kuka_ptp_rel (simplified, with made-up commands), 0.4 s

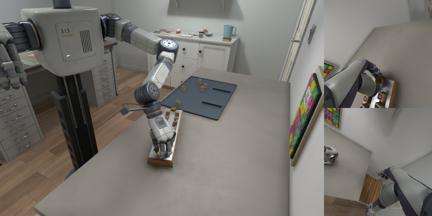R joints 97 74 -62 120 -97 93 -137, 469 -327 1262, 0 0 -100, 100 0 0, 96, tips 15 -12 123, 21 106 124, 4 106 125, -13 107 122, -28 104 102. L joints 74 17 -95 80 42 -59 66, 637 -5 913, 0 1 -100, -98 21 0, 18, tips 16 -31 124, 23 -62 125, 6 -66 126, -10 -40 63, -21 -39 57. Torso joints 773. Base. Camera 1028 -414 1434, -59 63 -50, 73 69 1

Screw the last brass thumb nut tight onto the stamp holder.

R: PTP_REL {A1 0.16, A2 -0.09, A3 0.08, A4 -0.13, A5 0.11, A6 0.19, A7 -0.06}
L: PTP_REL {A1 -1.19, A2 -5.13, A3 1.56, A4 -2.51, A5 -4.98, A6 -14.99, A7 20.06}
L: GRIP(32.6)
L: SET_thumb({thumb_x -0.6, thumb_y 11.7, thumb_z 1.0})
L: SET_index({index_x 0.0, index_y -10.1, index_z 0.2})
L: SET_middle({middle_x 0.1, middle_y -7.6, middle_z 0.9})
L: SET_ring({ring_x 0.1, ring_y 0.1, ring_z 1.3})
SET_torso({t1 -1.4})
